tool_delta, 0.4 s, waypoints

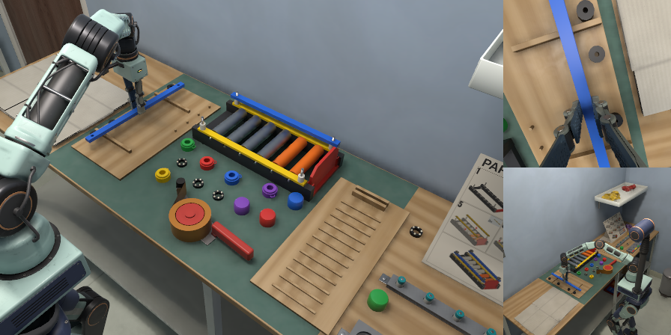R -352 860 1149, 0 100 0, -77 0 63, 19. Base. Camera 924, 2 70 71, 100 -2 0

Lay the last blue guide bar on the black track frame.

R482391431499499549481 B500500500
